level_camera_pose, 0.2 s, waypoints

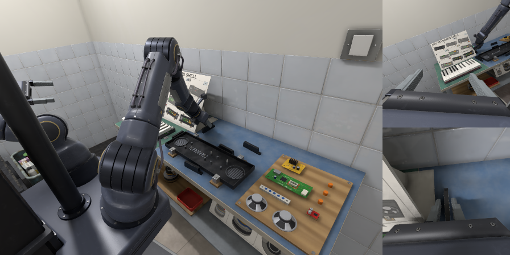R 35 520 899, 45 80 40, 66 0 -75, 24. L -667 250 848, 84 22 49, 39 38 -84, 110. Base. Camera 546, -5 51 86, 100 10 0
R509630475545580540566500425024 L333562462584522549539538416110 B500500500

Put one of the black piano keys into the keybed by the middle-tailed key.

R509630475545580540566500425000
